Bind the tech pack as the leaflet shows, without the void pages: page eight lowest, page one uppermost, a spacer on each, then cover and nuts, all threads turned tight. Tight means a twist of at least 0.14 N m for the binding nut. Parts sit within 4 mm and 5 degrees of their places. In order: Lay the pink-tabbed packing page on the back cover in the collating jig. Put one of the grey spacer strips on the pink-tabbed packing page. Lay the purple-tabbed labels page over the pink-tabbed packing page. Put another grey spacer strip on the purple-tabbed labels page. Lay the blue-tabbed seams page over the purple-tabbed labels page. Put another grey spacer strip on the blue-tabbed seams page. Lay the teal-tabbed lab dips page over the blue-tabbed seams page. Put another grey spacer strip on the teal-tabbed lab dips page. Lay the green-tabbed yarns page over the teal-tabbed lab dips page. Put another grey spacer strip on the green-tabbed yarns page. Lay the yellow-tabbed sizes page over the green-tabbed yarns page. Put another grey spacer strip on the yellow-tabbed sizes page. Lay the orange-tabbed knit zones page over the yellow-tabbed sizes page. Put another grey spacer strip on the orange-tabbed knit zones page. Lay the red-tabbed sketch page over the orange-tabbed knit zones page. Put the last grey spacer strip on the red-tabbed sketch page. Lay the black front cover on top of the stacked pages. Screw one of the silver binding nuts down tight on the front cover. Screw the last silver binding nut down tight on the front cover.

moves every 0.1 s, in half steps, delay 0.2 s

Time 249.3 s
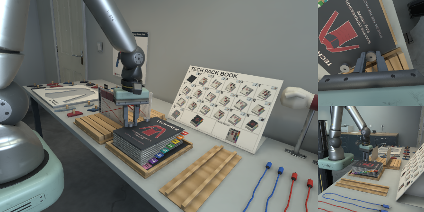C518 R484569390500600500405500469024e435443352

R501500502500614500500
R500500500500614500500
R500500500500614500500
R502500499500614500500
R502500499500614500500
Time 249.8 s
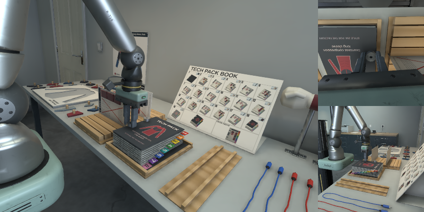C518 R483569390500600500429500570024e435443353

R502502499500614500500
R502502499500614500500
R502502499500614500500
R502502499500614500500
R502502499499614498500e490500511
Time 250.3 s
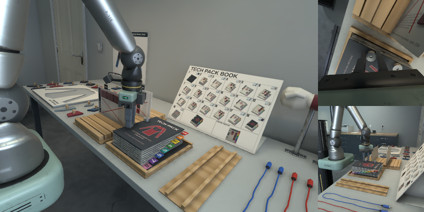C518 R483569390500600500528500596024e434443355

R502502499499614498500
R502502499500614500500
R501502497500610500500
R501502497500590500500
R501502497500564500510
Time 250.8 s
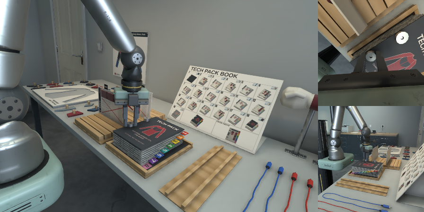C518 R484569390500600500598500520024e432444357

R501502497499534498500
R500500500
hold
R500500500500494500500
R500500500500468500500
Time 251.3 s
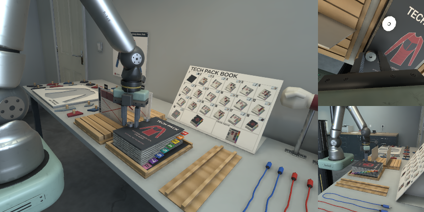C518 R484569390500600500598500480033e431444358

R500500500500438500500
R500500500500412500500
R500500500500394500500
R500500500500386500500
R500500500498386501500
